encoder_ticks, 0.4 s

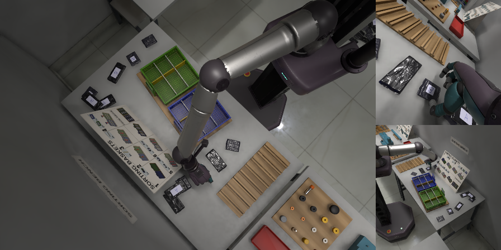R joints -2 93 31 52 7 44 -109, 562 272 806, 0 0 -100, -28 96 0, 41, tips 15 9 117, 15 85 118, 6 43 74, -10 40 66, -21 39 60. Torso joints 865. Base. Camera 607 217 1972, -7 -15 -99, -89 45 0
2022,3106,2404,2643,2127,2544,813,41,15,9,117,15,85,118,6,43,74,-10,40,66,-21,39,60,865,0,0,2048

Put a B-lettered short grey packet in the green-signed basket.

2032,3151,2407,2649,2122,2507,783,41,14,8,117,15,85,118,6,43,75,-10,40,66,-21,39,60,865,0,0,2048
